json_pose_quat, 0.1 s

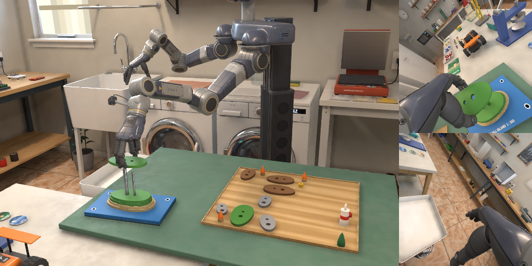R 541 -174 278, 0 0 -100, 100 0 0, 96, tips 15 -12 123, 21 106 124, 4 106 125, -13 107 122, -28 104 102. L 632 579 179, -2 2 -100, -50 -86 0, 67, tips 14 -6 124, 23 -88 125, 6 -88 125, -10 -42 56, -22 -41 51. Base. Camera 640 1748 657, -19 -93 -33, -98 21 -3
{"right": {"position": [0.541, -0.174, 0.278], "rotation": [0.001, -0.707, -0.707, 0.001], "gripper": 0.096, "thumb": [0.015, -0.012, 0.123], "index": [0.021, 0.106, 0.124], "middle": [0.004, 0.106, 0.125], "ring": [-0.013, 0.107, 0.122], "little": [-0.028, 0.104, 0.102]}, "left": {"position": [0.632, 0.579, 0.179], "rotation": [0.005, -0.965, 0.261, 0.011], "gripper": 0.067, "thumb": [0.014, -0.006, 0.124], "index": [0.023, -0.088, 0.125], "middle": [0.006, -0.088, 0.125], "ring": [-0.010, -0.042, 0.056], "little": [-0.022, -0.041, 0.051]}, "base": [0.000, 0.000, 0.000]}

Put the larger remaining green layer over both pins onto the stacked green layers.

{"left": {"position": [0.633, 0.581, 0.172], "rotation": [0.005, -0.970, 0.243, 0.011], "gripper": 0.052, "thumb": [0.016, -0.024, 0.123], "index": [0.023, -0.079, 0.126], "middle": [0.006, -0.080, 0.124], "little": [-0.021, -0.041, 0.052]}}
